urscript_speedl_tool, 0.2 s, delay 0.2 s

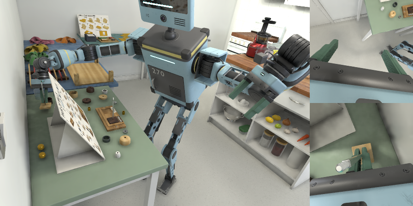R -551 613 1002, 16 87 -47, -95 0 -31, 6. L 302 289 561, -51 86 -3, -6 0 100, 110. Base. Camera 678, 5 49 87, 99 -11 0

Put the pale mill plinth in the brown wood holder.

speedl(in_tool([-0.001, -0.044, -0.150, 0.02, 0.01, -0.06]), a=5) # right
rq_move(255) # right
speedl(in_tool([0.000, 0.000, 0.000, 0.00, 0.00, 0.00]), a=5) # left
rq_move(0) # left
set_base([0.000, 0.000, 0.00])
